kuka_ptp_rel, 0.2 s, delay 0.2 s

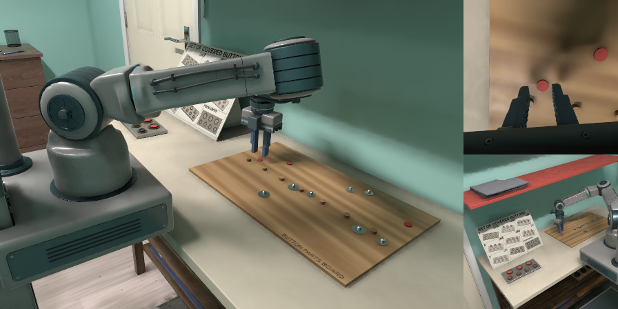R joints 41 78 78 108 -82 75 49, 545 72 41, 0 0 -100, 28 -96 0, 28. Torso joints 510. Base. Camera -82 -683 484, 52 74 -43, 83 -56 2

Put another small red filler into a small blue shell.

PTP_REL {A1 -0.07, A2 -0.02, A3 -0.01, A4 -0.18, A5 0.07, A6 0.02, A7 -0.12}
